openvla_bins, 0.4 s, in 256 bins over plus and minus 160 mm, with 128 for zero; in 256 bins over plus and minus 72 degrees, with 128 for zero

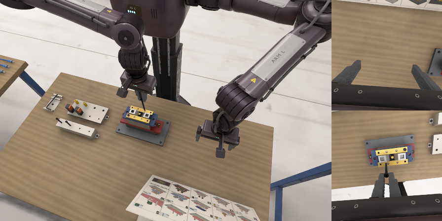R -89 -49 728, 2 49 87, -94 -29 19, 9. L 179 119 714, 3 49 87, -95 -25 17, 110. Base. Camera 857, -3 -49 -87

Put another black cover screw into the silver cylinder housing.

144 132 139 129 127 126 0 128 128 128 128 128 128 255 128 128 128
